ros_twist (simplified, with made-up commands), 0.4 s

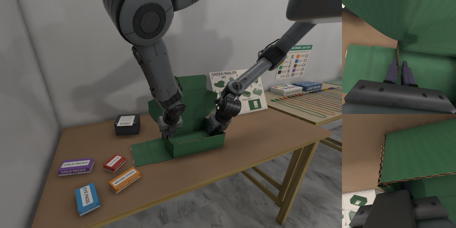R 320 73 37, 52 -20 -83, 33 94 -2, 14. L 402 294 62, 46 -19 -87, -37 -93 0, 16. Base. Camera -126 685 461, 72 -56 -41, -62 -78 -1

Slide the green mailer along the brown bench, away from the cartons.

right_twist: {linear: {x: 0.005, y: -0.060, z: 0.000}, angular: {x: 0.00, y: 0.01, z: 0.21}}
right_gripper: {position: 0.000}
left_twist: {linear: {x: -0.032, y: 0.072, z: 0.091}, angular: {x: 0.17, y: 0.52, z: 0.32}}
left_gripper: {position: 0.016}
cmd_vel: {linear: {x: 0.000, y: 0.000}, angular: {z: 0.000}}
